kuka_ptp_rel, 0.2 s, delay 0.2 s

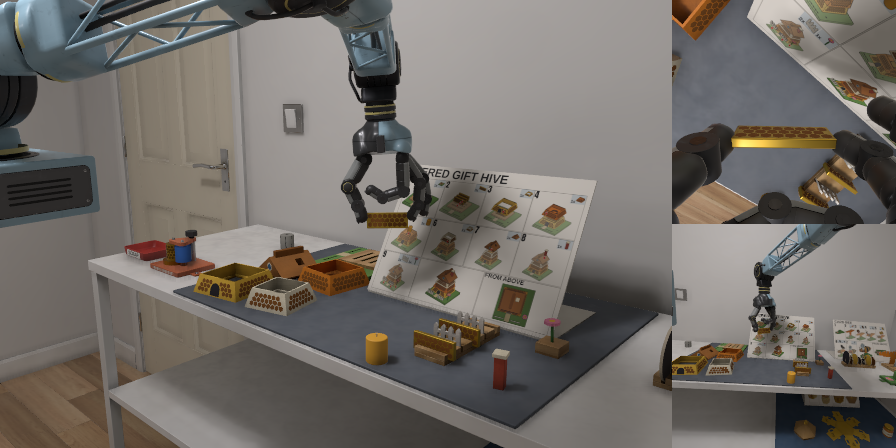R joints 66 74 78 103 100 -74 -90, 703 -225 206, 5 -5 -100, 57 -82 7, 74, tips 0 -50 176, 30 71 178, 0 48 179, -30 -25 119. Torso joints 661. Camera -246 -942 443, 73 65 -22, 66 -75 -2

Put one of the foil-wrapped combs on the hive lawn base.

PTP_REL {A1 -5.02, A2 0.52, A3 -0.44, A4 -1.60, A5 -0.74, A6 -1.05, A7 -3.13}
GRIP(59.6)
SET_torso({t1 1.5})
